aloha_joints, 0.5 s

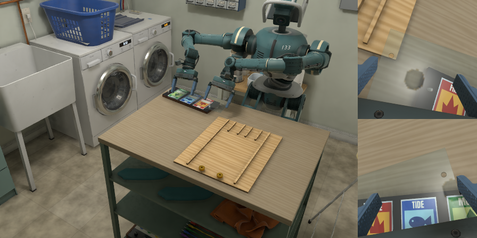R joints 68 83 -68 121 -111 58 44, 482 -345 75, 61 11 -78, 2 -99 -13, 110. L joints 100 -10 -102 87 -118 80 110, 474 -148 71, 62 -5 -78, 9 -99 14, 110. Torso joints 309. Base. Camera 1792 463 875, -71 -45 -53, -54 84 1
[1.752, -0.168, -1.772, 1.521, -2.064, 1.396, 1.925, 1.00, 1.182, 1.450, -1.179, 2.111, -1.944, 1.009, 0.770, 1.00, 0.309, 0.000, 0.000, 0.000]

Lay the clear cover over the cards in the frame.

[1.746, -0.173, -1.759, 1.524, -2.086, 1.354, 1.941, 1.00, 1.179, 1.439, -1.178, 2.122, -1.904, 0.974, 0.769, 1.00, 0.310, 0.000, -0.001, -0.050]
